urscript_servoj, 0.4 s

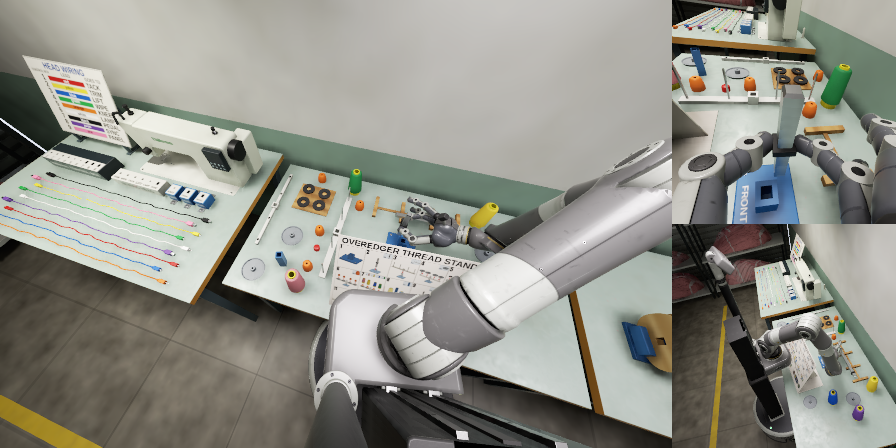R joints 57 45 12 126 -100 -74 120, 449 -57 856, 37 83 -41, 92 -38 8, 19, tips 0 -23 175, 30 95 176, 0 19 177, -30 95 176. Torso joints 714. Base. Camera 8 162 1568, 51 4 -86, 9 -100 0
servoj([0.9878, 0.7825, 0.2120, 2.1976, -1.7494, -1.2838, 2.0905])
rq_move(223)
set_thumb([0.000, -0.023, 0.175])
set_index([0.030, 0.095, 0.176])
set_middle([0.000, 0.019, 0.177])
set_ring([-0.030, 0.095, 0.176])
set_torso([0.714])
set_base([0.000, 0.000, 0.0000])

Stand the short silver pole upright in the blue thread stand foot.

servoj([0.9995, 0.8212, 0.1639, 2.1565, -1.8173, -1.3336, 2.1193])
rq_move(248)
set_thumb([0.000, 0.002, 0.164])
set_middle([0.000, -0.016, 0.158])
set_base([0.000, 0.000, -0.0004])
